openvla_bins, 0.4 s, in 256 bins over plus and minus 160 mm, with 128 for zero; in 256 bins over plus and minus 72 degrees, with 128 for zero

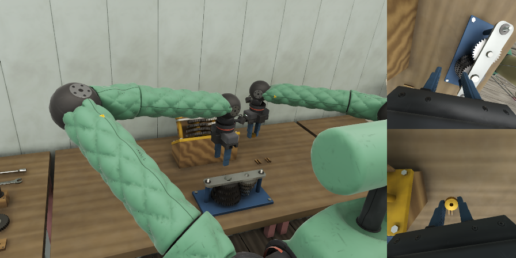R 267 24 1429, -6 88 47, 86 -20 48, 29. L 103 107 1163, -5 88 47, 46 44 -77, 47. Base. Camera 768, 6 -88 -47

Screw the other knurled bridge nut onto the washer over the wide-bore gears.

147 144 61 129 105 116 45 55 132 142 129 118 123 110 128 128 128
